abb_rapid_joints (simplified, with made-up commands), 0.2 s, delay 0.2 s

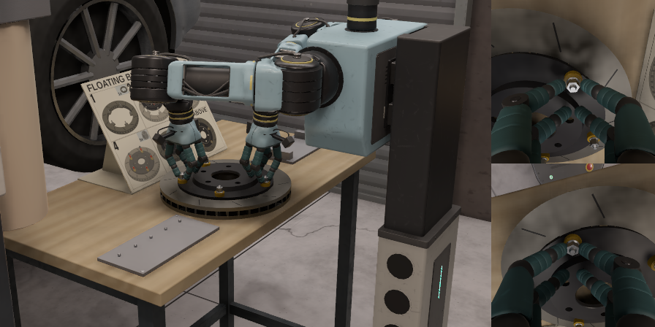R joints 88 21 -106 125 -107 80 -152, 311 -21 913, 10 -2 -99, 20 98 0, 10, tips 19 -13 131, 19 13 131, -19 12 131, -19 -12 131. L joints 92 27 -107 93 94 -69 -124, 474 61 914, -2 -10 -99, 99 -15 0, 16, tips 19 16 131, 19 -16 131, -19 -9 129, -19 10 129. Torso joints 733. Base. Camera -565 1375 1546, 52 -78 -35, -84 -55 0
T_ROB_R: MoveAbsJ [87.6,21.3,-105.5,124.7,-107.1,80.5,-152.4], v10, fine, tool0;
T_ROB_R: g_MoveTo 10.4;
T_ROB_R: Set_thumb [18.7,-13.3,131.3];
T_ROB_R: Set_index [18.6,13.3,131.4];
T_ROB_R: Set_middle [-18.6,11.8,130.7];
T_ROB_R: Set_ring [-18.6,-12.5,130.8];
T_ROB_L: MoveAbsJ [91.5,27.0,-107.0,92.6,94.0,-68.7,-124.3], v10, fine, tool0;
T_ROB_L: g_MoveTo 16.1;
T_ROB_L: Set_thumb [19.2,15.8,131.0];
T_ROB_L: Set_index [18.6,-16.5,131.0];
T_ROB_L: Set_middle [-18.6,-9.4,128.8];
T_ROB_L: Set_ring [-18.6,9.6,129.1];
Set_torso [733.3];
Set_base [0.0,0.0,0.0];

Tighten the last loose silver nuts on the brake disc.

T_ROB_R: MoveAbsJ [84.5,21.5,-103.0,124.1,-106.0,85.6,-118.7], v80, fine, tool0;
T_ROB_R: g_MoveTo 0.0;
T_ROB_R: Set_thumb [18.6,13.4,115.2];
T_ROB_R: Set_index [18.6,-25.5,103.8];
T_ROB_R: Set_middle [-18.6,-23.8,105.4];
T_ROB_R: Set_ring [-18.6,23.5,105.5];
T_ROB_L: MoveAbsJ [93.1,26.5,-109.2,93.4,88.9,-66.8,-61.3], v50, fine, tool0;
T_ROB_L: g_MoveTo 17.8;
T_ROB_L: Set_thumb [19.2,16.1,131.0];
T_ROB_L: Set_index [18.6,-17.8,131.0];
T_ROB_L: Set_middle [-18.6,-16.0,130.9];
T_ROB_L: Set_ring [-18.6,16.3,130.3];
Set_base [-0.1,-0.1,0.0];
